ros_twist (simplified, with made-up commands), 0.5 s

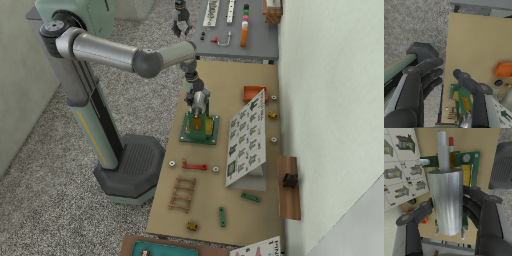R 543 -62 226, 17 0 -98, -98 0 -17, 47, tips 0 -33 145, 23 32 146, 0 32 147, -23 32 146. L 392 367 323, 0 -1 -100, 100 0 0, 20, tips 0 20 145, 23 -18 147, 0 -18 147, -23 -18 147. Base. Camera 710 -1050 1277, -13 61 -78, 99 15 -5

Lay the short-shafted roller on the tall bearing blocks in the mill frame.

right_twist: {linear: {x: 0.000, y: 0.002, z: -0.012}, angular: {x: 0.00, y: 0.00, z: -0.02}}
right_gripper: {position: 0.032}
right_thumb: {thumb_x: 0.000, thumb_y: 0.000, thumb_z: 0.000}
right_index: {index_x: 0.000, index_y: 0.000, index_z: 0.000}
right_middle: {middle_x: 0.000, middle_y: 0.000, middle_z: 0.000}
right_ring: {ring_x: 0.000, ring_y: 0.000, ring_z: 0.000}
left_twist: {linear: {x: 0.000, y: 0.000, z: 0.000}, angular: {x: 0.00, y: 0.00, z: 0.00}}
left_gripper: {position: 0.020}
left_thumb: {thumb_x: 0.000, thumb_y: 0.000, thumb_z: 0.000}
left_index: {index_x: 0.000, index_y: 0.000, index_z: 0.000}
left_middle: {middle_x: 0.000, middle_y: 0.000, middle_z: 0.000}
left_ring: {ring_x: 0.000, ring_y: 0.000, ring_z: 0.000}
cmd_vel: {linear: {x: 0.000, y: 0.000}, angular: {z: 0.000}}
